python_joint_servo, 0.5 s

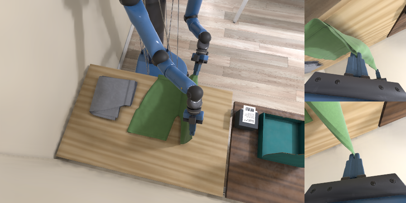R joints -10 54 63 -20 -77 47, 832 -154 281, 66 -23 -72, 54 80 24, 2. L joints -12 -11 133 19 -71 -60, 477 61 157, 67 -45 -59, 74 42 52, 3. Torso joints 632. Base. Camera 929 -396 1280, -31 10 -94, 36 93 -2
right.servo_j([-0.183, 0.941, 1.096, -0.357, -1.352, 0.827])
right.gripper.move(0.002)
left.servo_j([-0.212, -0.200, 2.325, 0.326, -1.238, -1.040])
left.gripper.move(0.003)
torso.move(0.632)
base.move(0.000, 0.000, 0.000)

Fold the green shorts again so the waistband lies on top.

right.servo_j([-0.142, 0.875, 1.245, -0.326, -1.418, 0.763])
right.gripper.move(0.000)
left.servo_j([-0.267, -0.217, 2.335, 0.285, -1.218, -1.007])
